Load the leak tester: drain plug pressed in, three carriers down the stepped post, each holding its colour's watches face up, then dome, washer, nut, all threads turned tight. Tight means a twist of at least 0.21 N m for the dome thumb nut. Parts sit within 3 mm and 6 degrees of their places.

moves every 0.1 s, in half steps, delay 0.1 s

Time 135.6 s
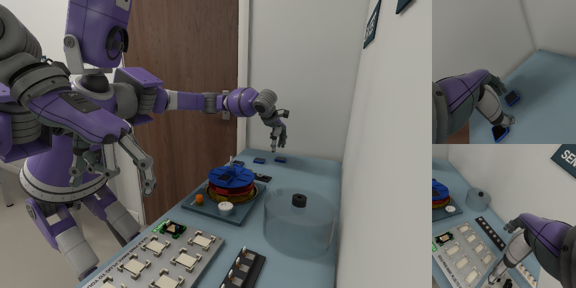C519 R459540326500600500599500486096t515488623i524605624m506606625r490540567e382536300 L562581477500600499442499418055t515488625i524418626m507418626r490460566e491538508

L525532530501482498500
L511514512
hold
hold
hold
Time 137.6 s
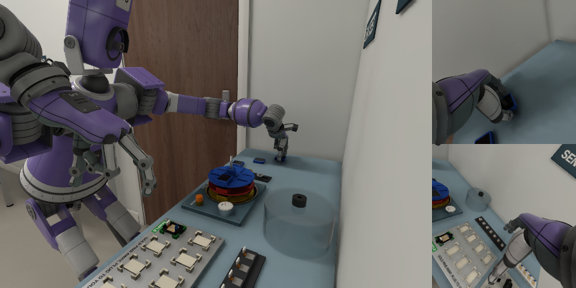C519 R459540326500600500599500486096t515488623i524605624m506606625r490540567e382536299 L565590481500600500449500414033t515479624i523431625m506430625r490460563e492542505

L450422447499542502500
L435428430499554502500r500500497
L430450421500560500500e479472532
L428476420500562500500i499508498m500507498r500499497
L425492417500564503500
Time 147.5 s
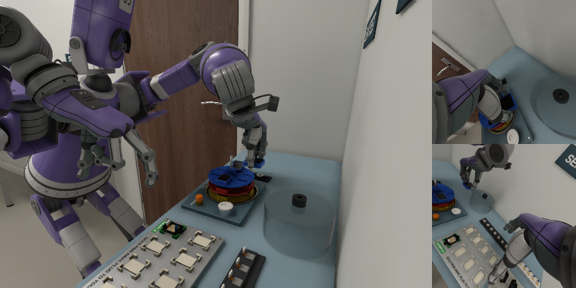C519 R458540337500600500599500486096t515488623i524605624m506606625r490540567e381536312 L522556390500600500453500412033t515479624i524431625m507430625r490457556e491497441

B479530499
B481527500
B485521500
B490514500
B496506500
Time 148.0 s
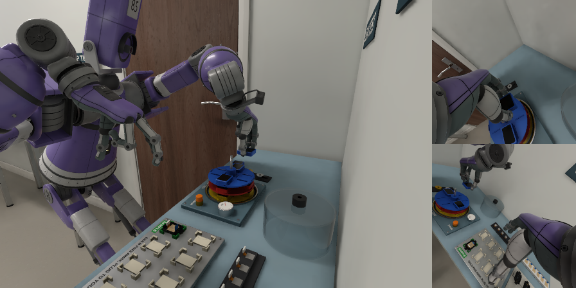C519 R455540355500600500599500486096t515488623i524605624m506606625r490540567e378536329 L519556408500600499453500412033t515479624i524431625m507430625r490457556e489497457

hold
hold
hold
hold
hold
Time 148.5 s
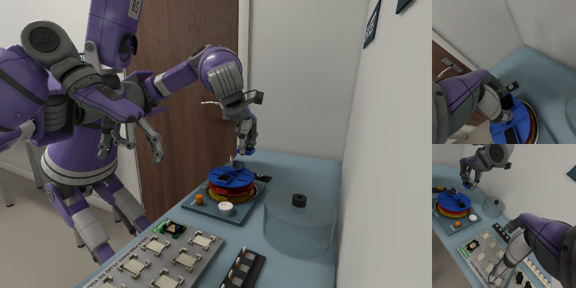C519 R455540355500600500599500486096t515488623i524605624m506606625r490540567e378536329 L519556408500600500453500412033t515479624i524431625m507430625r490457556e489497457

hold
L500506500
L500516500
L500536503
L500556503
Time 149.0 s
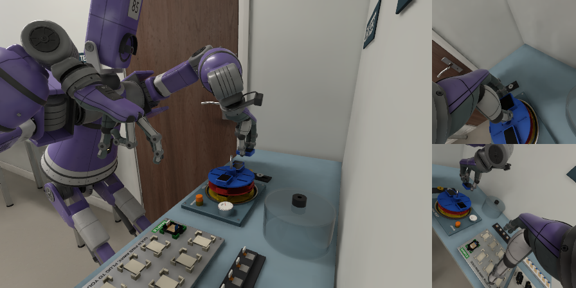C519 R455540355500600500599500486096t515488623i524605624m506606625r490540567e378536329 L519559408500600500453500412033t515479624i524431625m507430625r490457556e490499457

L500566503500498500500
L499562502
L499542502
L500524500
hold
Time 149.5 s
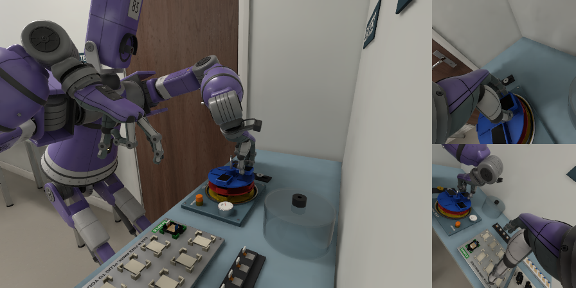C519 R455540355500600500599500486096t515488623i524605624m506606625r490540567e378536329 L519573409500600500454500411033t515479624i524431625m507430625r490457556e492506456

L500502500
hold
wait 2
L500504500
L500510500500502500500e498498496
L500514500
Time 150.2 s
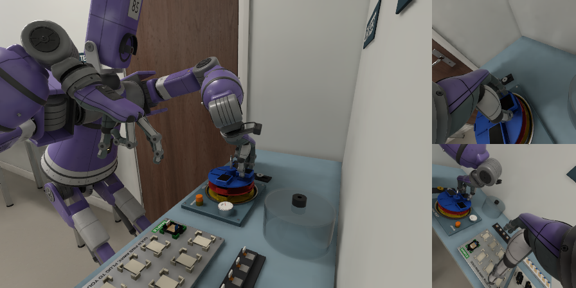C519 R455540355500600500599500486096t515488623i524605624m506606625r490540567e378536329 L519575409500600500453500411033t515479624i524431625m507430625r490457556e492506456

L500512500
L502510501500498500500
hold
L500502500
hold
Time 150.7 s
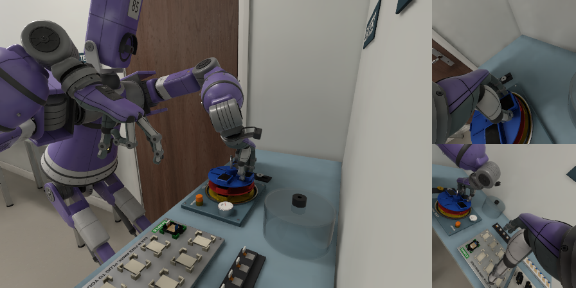C519 R455540355500600500599500486096t515488623i524605624m506606625r490540567e378536329 L519577409500600500454500411033t515479624i524431625m507430625r490457556e492507455

hold
R514500501500502500500t500503501i500494501m500497500 L500500500t501489498i500505499m499505499
R533500503500504500500t500508501i500489501m500492500 L500498500t500496500i500502500m500502500
R571500508500508500500t500512501i500486500m500488500 Lt500501500i500499500m500499500
R602500513500510500500t500512500i500488500m500488500 L502498501t500501500i500499500
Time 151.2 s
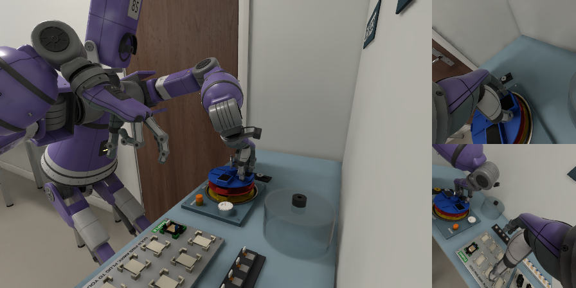C519 R463540356500600500598500483085t515496624i524594625m506598625r490540567e388537329 L519577409500600500454500411035t515480625i524430625m506430625r490457556e492507455

R623500516500512500500t500511500i500488500m500488500 L502488501t500501500i500498500m500498500
R628500516498514499500t500512500i500489500m500488500 L500474503t500502500i500497500m500497500
R627500517498516499500t500507500i500495500m500488500 L499458514t500505500i500494500m500494500r500501502
R632502518498516499500t500505500i500496500m500495500 L500450536t500507500i500491500m500491500r500501505
R632512518497514498500t500504500m500496500 L501466575i500492500m500492500r500501506
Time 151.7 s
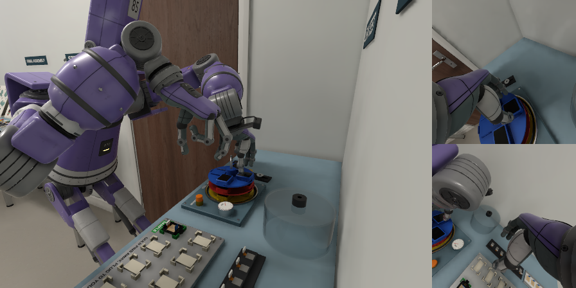C519 R498540360499600501595502470055t515510624i524580625m506581625r490540567e420535340 L519568413500600500454500411048t515485625i524423625m506423625r490458558e493501461

R630526517497514498500t500504500 L502486609r500501506e523464603
R631554515500514497500t499500500m500499500 L501498627r500501505e519470617
R628578516500514497500t500509499i500495499m500495499r500500498 L500508631502500501500e515488622
R620586514498514496500t500502500i500499500m500499500r500500499 L501530627r500500502e510504616
R614586514497512498500i500501500e565492588 L501552627e505518612
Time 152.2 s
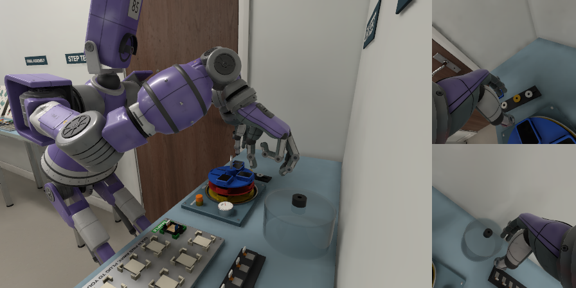C519 R533556365499600501591501458043t515518624i524576625m506576625r490540565e442534360 L519569446500600500454500411055t515488625i524418625m506418625r490460565e498496492

R585564509498510499500r500500501e547480573 L501570624502500501500r500500501e508546612
R550536504498506496500e531484551 L501582621e498564611
R523516500 L497566590e495556586
R508508499500502497500 L498540554e495546555
L501518524
